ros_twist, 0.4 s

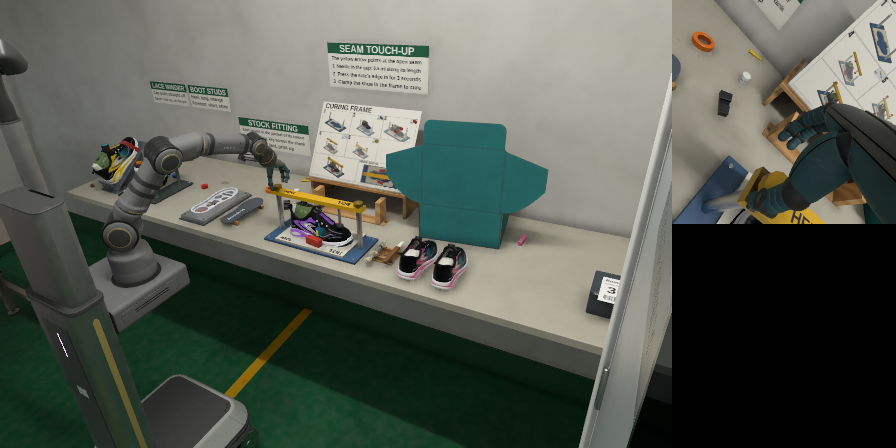R 587 -169 183, 0 1 -100, 100 1 0, 59, tips 13 2 104, 18 73 105, 3 73 105. Base. Camera -683 -1275 922, 72 49 -48, 53 -84 -7

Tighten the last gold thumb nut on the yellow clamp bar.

twist: {linear: {x: 0.045, y: -0.032, z: 0.001}, angular: {x: 0.00, y: 0.00, z: 0.00}}
gripper: {position: 0.054}
thumb: {thumb_x: 0.001, thumb_y: 0.007, thumb_z: 0.002}
index: {index_x: 0.000, index_y: 0.000, index_z: 0.000}
middle: {middle_x: 0.000, middle_y: 0.000, middle_z: 0.000}
cmd_vel: {linear: {x: 0.000, y: 0.000}, angular: {z: 0.000}}
